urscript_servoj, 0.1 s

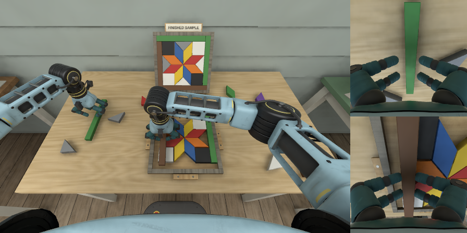R joints 66 8 -86 90 -114 92 -9, 399 48 29, 0 -2 -100, 0 -100 2, 18, tips 19 -17 108, 19 17 108, -19 17 108, -19 -17 108. L joints 59 57 -67 81 -106 84 -71, 517 368 27, 0 0 -100, -4 -100 0, 33, tips 19 25 110, 19 -24 109, -19 -24 109, -19 24 109. Torso joints 698. Base. Head 0 55. Camera 126 3 567, 57 0 -82, 0 -100 0
servoj([1.1566, 0.1373, -1.4940, 1.5691, -1.9867, 1.6028, -0.1550]) # right
rq_move(213) # right
set_thumb([0.019, -0.017, 0.108]) # right
set_index([0.019, 0.017, 0.108]) # right
set_middle([-0.019, 0.017, 0.108]) # right
set_ring([-0.019, -0.017, 0.108]) # right
servoj([1.0368, 0.9932, -1.1750, 1.4138, -1.8453, 1.4631, -1.2363]) # left
rq_move(180) # left
set_thumb([0.019, 0.025, 0.110]) # left
set_index([0.019, -0.024, 0.109]) # left
set_middle([-0.019, -0.024, 0.109]) # left
set_ring([-0.019, 0.024, 0.109]) # left
set_torso([0.698])
set_base([0.000, 0.000, 0.0000])
set_head([0.0002, 0.9596])

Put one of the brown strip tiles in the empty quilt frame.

servoj([1.1558, 0.0406, -1.5032, 1.4854, -1.9983, 1.5879, -0.1411]) # right
rq_move(247) # right
set_thumb([0.019, -0.013, 0.106]) # right
set_index([0.019, 0.010, 0.104]) # right
set_middle([-0.019, 0.010, 0.104]) # right
set_ring([-0.019, -0.010, 0.103]) # right
servoj([1.0373, 0.9919, -1.1751, 1.4142, -1.8454, 1.4642, -1.2348]) # left
rq_move(181) # left
set_middle([-0.019, -0.025, 0.109]) # left
set_ring([-0.019, 0.025, 0.109]) # left
set_base([0.000, 0.000, -0.0004])
